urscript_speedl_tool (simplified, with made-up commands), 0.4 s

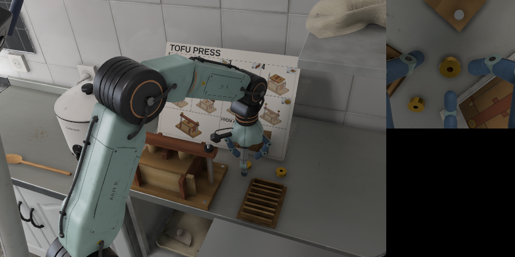R 89 747 767, 0 100 0, 24 0 97, 57, tips 0 -45 146, 27 16 134, -28 16 135. Base. Camera 774, -5 63 78, 100 9 0

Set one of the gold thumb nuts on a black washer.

speedl(in_tool([0.002, -0.001, 0.010, 0.00, 0.00, 0.00]), a=5)
rq_move(183)
set_thumb([0.000, 0.027, -0.013])
set_index([-0.006, -0.004, -0.002])
set_middle([0.006, -0.002, -0.001])
set_base([0.000, 0.000, 0.000])
